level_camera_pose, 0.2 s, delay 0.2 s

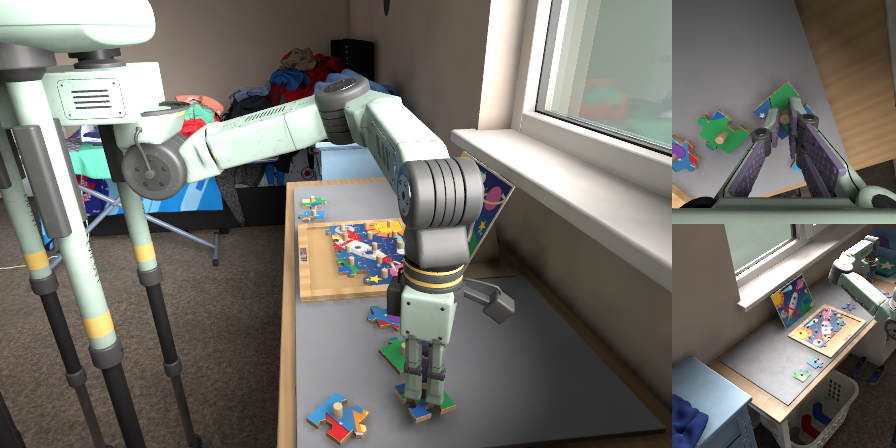R 99 397 411, 1 100 0, -34 0 -94, 9. Base. Camera 452, -1 41 91, 100 3 0
R525599353501600500466500406009 B500500500

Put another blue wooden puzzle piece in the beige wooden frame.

R522592365500600500440500420007
